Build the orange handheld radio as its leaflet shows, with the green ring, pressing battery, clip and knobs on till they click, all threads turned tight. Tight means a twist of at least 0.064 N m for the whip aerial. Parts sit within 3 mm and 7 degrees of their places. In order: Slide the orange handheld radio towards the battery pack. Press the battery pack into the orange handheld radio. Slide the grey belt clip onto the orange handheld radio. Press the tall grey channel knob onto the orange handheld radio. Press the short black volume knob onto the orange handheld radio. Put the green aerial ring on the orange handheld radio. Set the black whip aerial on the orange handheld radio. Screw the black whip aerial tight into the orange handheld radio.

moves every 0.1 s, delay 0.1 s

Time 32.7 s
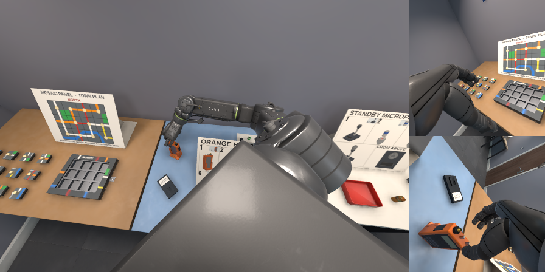C557 R462647338469594516455501411041t513512605i520566605m505566606r492534555l482533550e553597329 L375602237494591542575532442074t513504604i520418606m505417605r492466556l482467550e422574135 E455557

L529567519487524512500
L534564523487526511500
L539560525487527511500
L544555527488528511500
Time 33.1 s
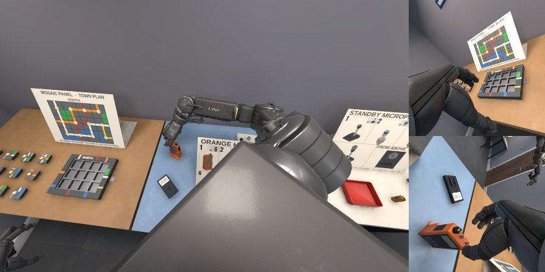C557 R462646338469594516455501411041t513512605i520566605m505566606r492534555l482533550e553597329 L385626244491595529549530418074t513504604i520418606m505417605r492466556l482467550e415574139 E455557

L548550530490529511500
R501499499 L553544533491531511500
L556540535492531511500
L559535537493531511500
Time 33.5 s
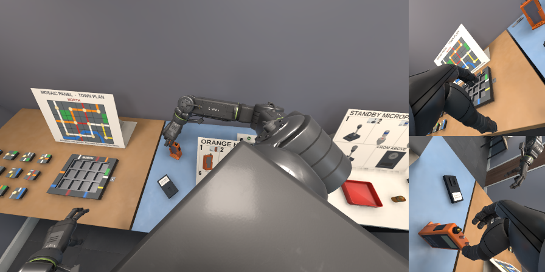C557 R462646338469594516455501411041t513512605i520566605m505566606r492534555l482533550e553597329 L402644254485597520513522403074t513504604i520418606m505417605r492466556l482467550e411586149 E455557

L560531538494531511500
L561527538495532511500
L563523538496532511500
L564521538497532511500
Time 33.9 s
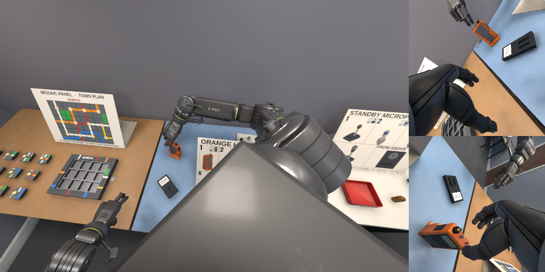C557 R462646338469594516455501411041t513512605i520566605m505566606r492534555l482533550e553597329 L422656268479596520473514405074t513504604i520418606m505417605r492466556l482467550e411600163 E455557

L564519539498531511500
L563518538499532512500
L562519537499532512500
L553521532500526510500
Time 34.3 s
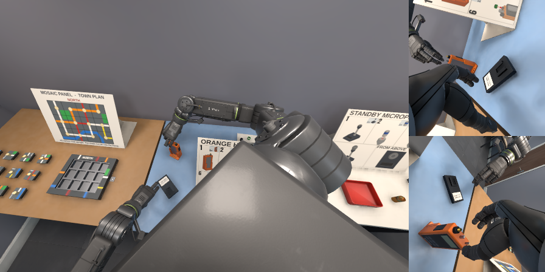C557 R462646338469594516455501411041t513512605i520566605m505566606r492534555l482533550e553597329 L445663282474592527437505422074t513504604i520418606m505417605r492466556l482467550e414610182 E455557

L540524523500515505500
L525521513
L512512505
hold
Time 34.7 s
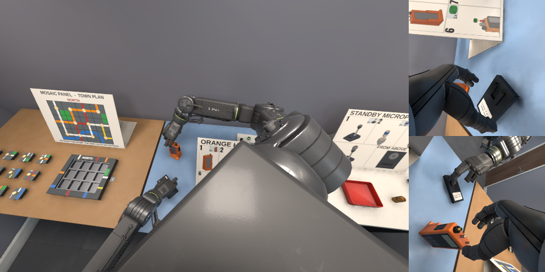C557 R462647338469594516455500411041t513512605i520566605m505566606r492534555l482533550e553597329 L458671290473591532424500435074t513504604i520418606m505417605r492466556l482467550e419616196 E455557

hold
L500500499500500500500
hold
L500503499
L500510499
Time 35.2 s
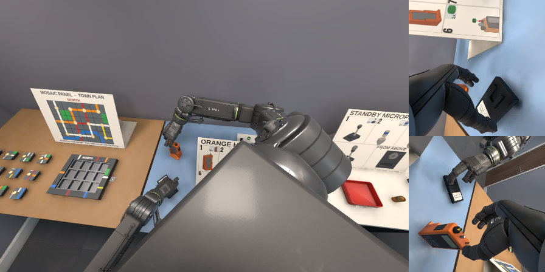C557 R462647338469594516455500411041t513512605i520566605m505566606r492534555l482533550e553597329 L459671290473591532424500435074t513504604i520418606m505417605r492466556l482467550e420616197 E455557

L500515499
L501517499
L501516499
L501514498
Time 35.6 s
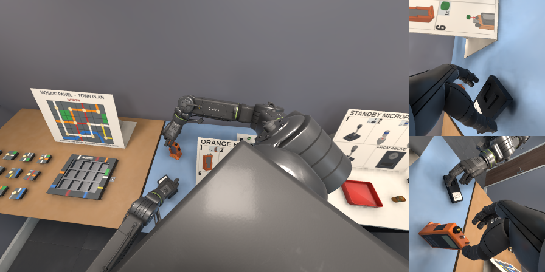C557 R462646338469594516455500411041t513512605i520566605m505566606r492534555l482533550e553597329 L458676290473591532424500435074t513504604i520418606m505417605r492466556l482467550e421617197 E455557

L500510498
hold
L500502499
hold
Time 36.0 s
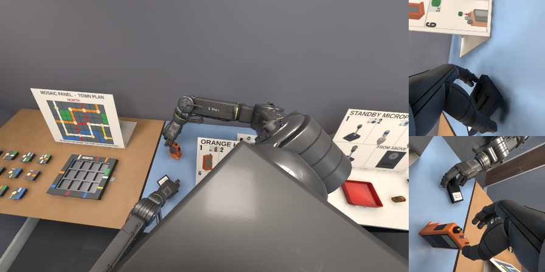C557 R462646338469594516455500411041t513512605i520566605m505566606r492534555l482533550e553597329 L459680290473591532424500435074t513504604i520418606m505417605r492466556l482467550e422618198 E455557

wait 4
L500499498
hold
hold
L500499499
hold
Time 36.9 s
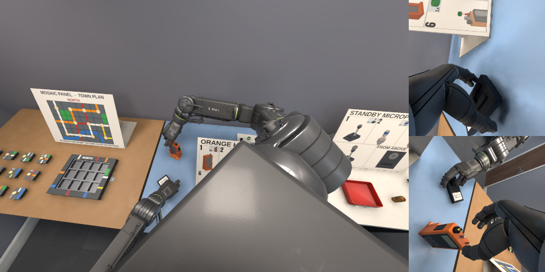C557 R462646338469594516455500411041t513512605i520566605m505566606r492534555l482533550e553597329 L459680290473591532424500435074t513504604i520418606m505417605r492466556l482467550e422618198 E455557

hold
Lt500494500i500504500m500505500
hold
Lt500494500i500504500
Lt500494500i500504500m500505500
Lt500494500i500504500m500505500
Lt500494500i500504500m500505500
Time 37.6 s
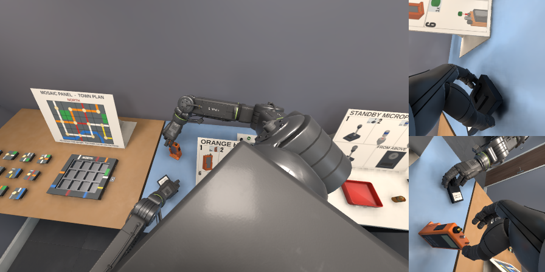C557 R462646338469594516455500411041t513512605i520566605m505566606r492534555l482533550e553597329 L459680290473591532424500435061t513496604i520423606m505423605r492466556l482467550e422618198 E455557

Lt500495500i500504500m500505500
Lt499500500i500504500m500502500
Lt500499500i500499500m500501500
Lt500490500i500502500m500504499r500500499
Lt501480498i500507500m500508499r500500497l500500498
Lt502475496i499511499m500511498
Lt501477496m500512498
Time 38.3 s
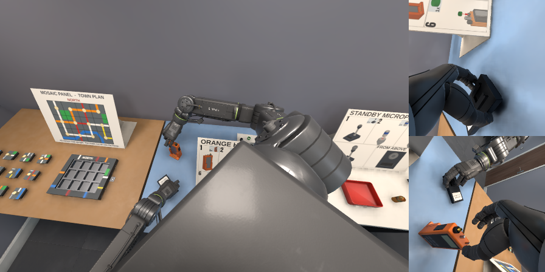C557 R462646338469594516455500411041t513512605i520566605m505566606r492534555l482533550e553597329 L459680290473591532424500435051t513491605i520427606m505427605r492466554l482467549e422618198 E455557

Lt501477496i499512499m500513498r500500498l501500498
Lr500500498
Lr500500498l501500498
hold
Lr500500498l500500498
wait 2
L500497499r500499498l500499499
L500493499
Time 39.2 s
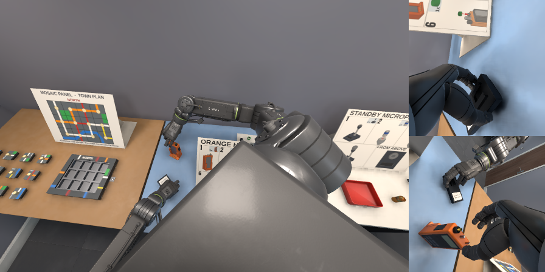C557 R462646338469594516455500411041t513512605i520566605m505566606r492534555l482533550e553597329 L459680290473591532424500435051t513491605i520427605m505427605r492467550l482467544e422618198 E455557

L500486499
L500478499
L500478498
L501486499
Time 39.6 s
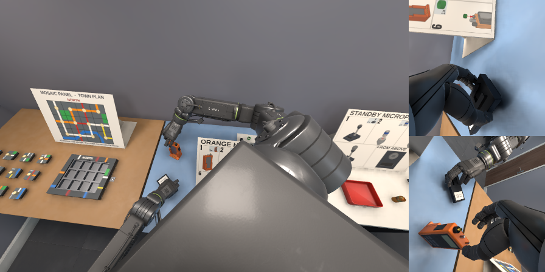C557 R462646338469594516455500411041t513512605i520566605m505566606r492534555l482533550e553597329 L459676290473591532424500435051t513491605i520427605m505428605r492466548l482466544e421617197 E455557

hold
hold
hold
hold
Le494496503
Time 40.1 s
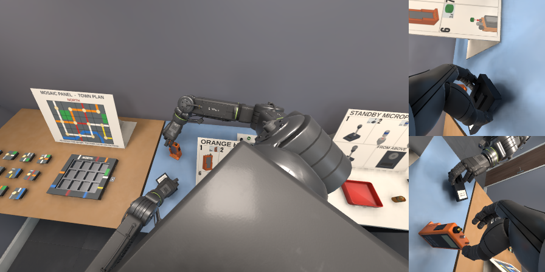C557 R462646338469594516455500411041t513512605i520566605m505566606r492534555l482533550e553597329 L459673290473591532424500435051t513491605i520427605m505428605r492466548l482466544e420617197 E455557

Le489493507
R502496500 L500494499501501499500
R506485505 L500480499502501494500
R512473511 L499465500503500487500
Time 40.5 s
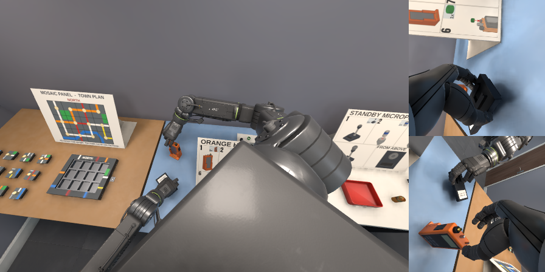C557 R463646338469594516455500411041t513512605i520566605m505566606r492534555l482533550e553597329 L459672290474591533424501435051t513491605i520427605m505428605r492466548l482466544e418615198 E455557

R521466520 L499458502504498477500
R527467525e519472512 L499459505504497469500
R527474526e518473510 L498464508502495464500
R522482522 L496470510500492463500
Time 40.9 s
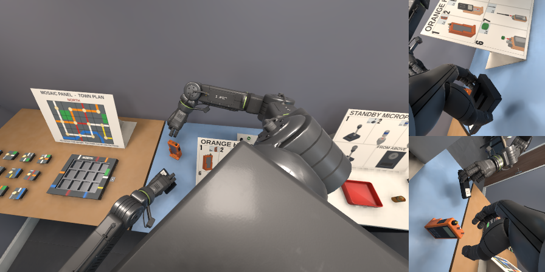C557 R470635346469594516455501411041t513513605i520566605m505566606r492534555l482533550e559590332 L460658291500593536429525434051t513491605i520428605m505428605r492466548l482466544e410609197 E455557

R513490513 L495476511498490464500
L495480512496488466500
L492484513494485468500
L492486514492483469500
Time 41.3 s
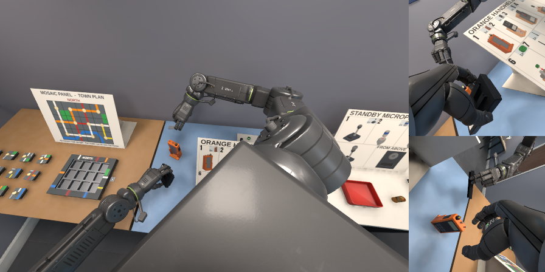C557 R475632350469594516455500411041t513513605i520566605m505566606r492534555l482533550e562585333 L459649296535587535454549426051t513491605i520428605m505428605r492466548l482466544e401601200 E455557

L493488515490481469500
L495489515490479470500
L495491516489477471500
L495491517490475473500e488485520
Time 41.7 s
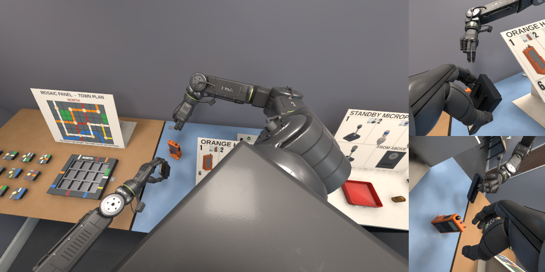C557 R475631350469594516455501411041t513513605i520566605m505566606r492534555l482533550e562585334 L458645302557573536493549413051t513491605i520428605m505428605r492466548l482466544e403603200 E455557

L494493518490473475500e486481525
L493495517490472477500
L494497518490471478500
L496498519491470479500
